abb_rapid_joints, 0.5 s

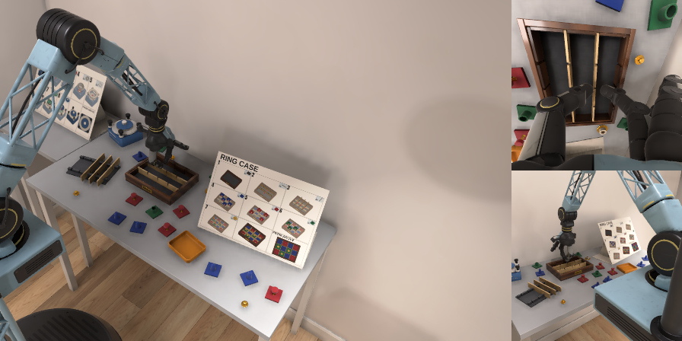R joints 1 38 2 108 -3 27 2, 725 15 881, 12 1 -99, 99 3 12, 12, tips 0 -19 176, 30 116 165, 0 16 178, -30 116 165. Torso joints 507. Camera -209 -905 1987, 67 35 -65, 54 -83 11
MoveAbsJ [0.6,37.9,2.4,108.4,-2.9,27.0,2.0], vmax, fine, tool0;
g_MoveTo 11.6;
Set_thumb [0.0,-18.6,175.9];
Set_index [30.3,115.7,164.7];
Set_middle [0.0,16.4,178.0];
Set_ring [-30.3,115.7,164.7];
Set_torso [507.4];

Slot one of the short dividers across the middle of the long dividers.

MoveAbsJ [0.6,37.4,2.5,108.5,-2.9,27.5,1.9], vmax, fine, tool0;
g_MoveTo 12.7;
Set_thumb [0.0,-20.1,176.1];
Set_index [30.3,124.4,157.0];
Set_middle [0.0,17.8,178.2];
Set_ring [-30.3,124.4,157.0];
